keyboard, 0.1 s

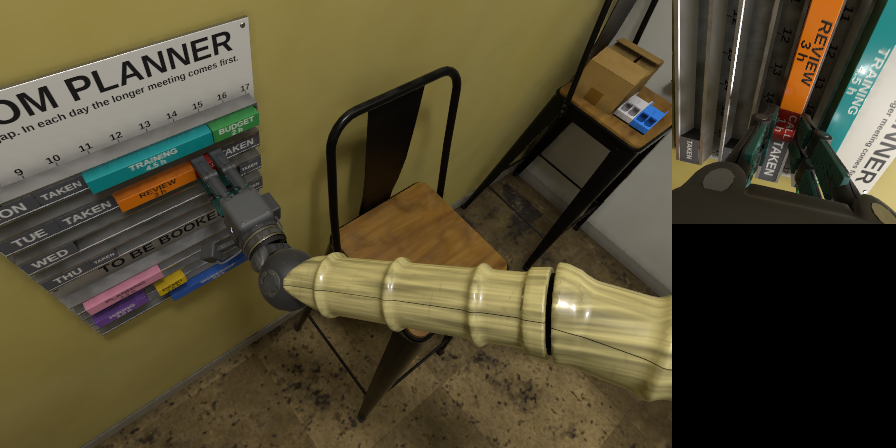R -144 525 428, -59 1 81, 0 -100 1, 25. Base. Camera 1633, 9 84 54, 99 -11 0

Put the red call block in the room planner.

> z15
